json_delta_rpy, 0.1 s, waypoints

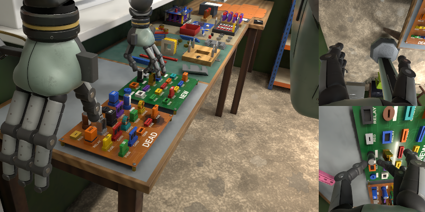R 555 -354 51, -5 2 -100, -100 2 5, 22, tips 0 -20 144, 23 80 144, 0 19 146, -23 79 144. L 399 269 216, 0 0 -100, 0 -100 0, 126, tips 0 76 145, 23 -74 147, 0 -74 147, -23 -74 147. Base. Camera 179 535 471, 27 -82 -51, -93 -36 8

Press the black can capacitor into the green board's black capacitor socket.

{"right": {"position": {"x": -8.5, "y": 50.3, "z": 20.0}, "grip": 0.19, "thumb": {"thumb_x": 0.0, "thumb_y": -0.2, "thumb_z": -0.1}, "index": {"index_x": 0.0, "index_y": 11.5, "index_z": -5.9}, "middle": {"middle_x": 0.0, "middle_y": 1.0, "middle_z": 0.0}, "ring": {"ring_x": 0.0, "ring_y": 10.0, "ring_z": -5.0}}, "left": {"position": {"x": 0.1, "y": 0.8, "z": -0.2}, "rotation": {"roll": 0.0, "pitch": -0.1, "yaw": 0.0}}, "base": {"forward": -0.3, "left": -0.2, "turn_left": 0.0}}
